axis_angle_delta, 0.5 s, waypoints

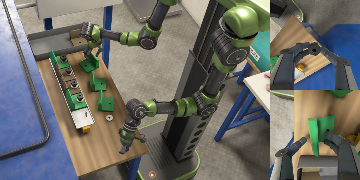R 354 -473 903, 12 3 -99, 96 23 13, 45, tips 0 -32 145, 12 31 147, -12 31 147. L 465 215 1018, -1 0 -100, 75 66 0, 25, tips 0 21 144, 12 -21 146, -12 -21 146. Base. Camera 900 852 2438, -35 -51 -79, -89 44 11

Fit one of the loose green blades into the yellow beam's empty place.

right position: -0.1 0.0 -1.6; rotation: 0.60 0.42 -0.68 0.4; gripper: 4.5; thumb: 0.0 0.0 0.0; index: 0.0 0.1 0.0; middle: 0.0 0.0 0.0
left position: 0.0 0.0 0.0; rotation: -0.99 -0.16 0.00 0.1; gripper: 1.0; thumb: 0.0 -2.2 -0.9; index: 0.0 1.9 -0.7; middle: 0.0 2.0 -0.8
base: 0.0 -0.1 0.0
